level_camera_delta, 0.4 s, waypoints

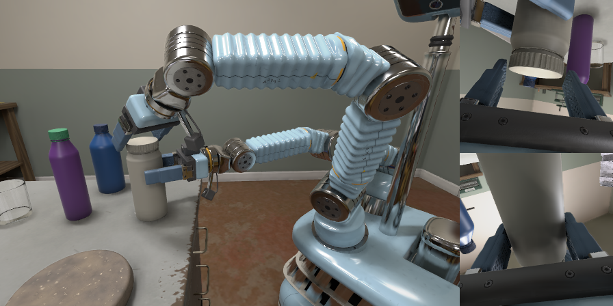R -178 202 456, -90 0 -44, 44 0 -90, 69. L -188 128 455, -59 64 50, -64 1 -77, 77. Camera 312, 0 34 94, 100 0 0

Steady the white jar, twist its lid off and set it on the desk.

R500500500500500500492 L501500500500533501500
